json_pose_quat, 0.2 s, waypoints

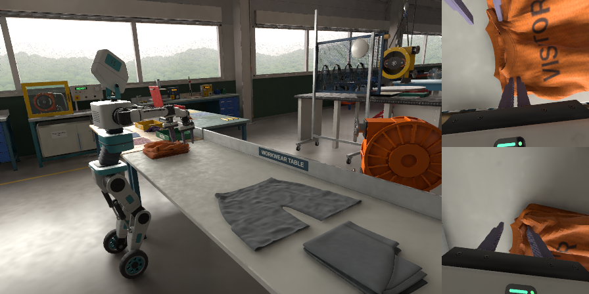R 620 -26 864, 11 12 -99, -99 9 -10, 65. L 580 156 864, 5 -18 -98, -100 7 -6, 8. Base. Camera -547 -2021 1417, 58 77 -25, 79 -61 -5
{"right": {"position": [0.620, -0.026, 0.864], "rotation": [0.081, -0.674, 0.734, 0.007], "gripper": 0.065}, "left": {"position": [0.580, 0.156, 0.864], "rotation": [0.043, 0.676, -0.731, 0.082], "gripper": 0.008}, "base": [0.000, 0.000, 0.000]}

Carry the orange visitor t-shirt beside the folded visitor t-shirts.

{"right": {"position": [0.624, -0.027, 0.861], "rotation": [0.083, -0.674, 0.734, 0.004], "gripper": 0.064}, "left": {"position": [0.580, 0.156, 0.861], "rotation": [0.044, 0.676, -0.731, 0.081], "gripper": 0.009}}
